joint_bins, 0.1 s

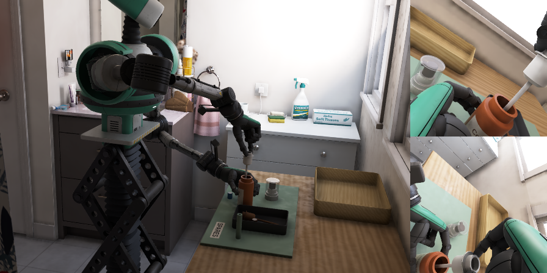R joints 104 46 -115 119 64 -37 11, 441 -42 1061, 30 -11 -95, 33 94 0, 11, tips 15 28 124, 16 63 126, 7 45 62, -10 43 56, -22 42 51. L joints -8 12 -33 98 -30 -12 114, 441 -38 913, 40 -86 -33, -91 -42 0, 45, tips 15 -15 124, 24 -74 125, 6 -75 125, -10 -43 56, -22 -42 51. Torso joints 388. Base. Camera 657 -1541 1529, -23 94 -27, 97 25 4

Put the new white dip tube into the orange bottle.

124 126 124 126 119 132 133 0 128 128 128 128 128 128 128 128 128 128 128 128 128 128 128 128 127 128 127 127 129 128 78 128 128 128 128 128 128 128 128 128 128 128 128 128 128 128 129 128 128 128
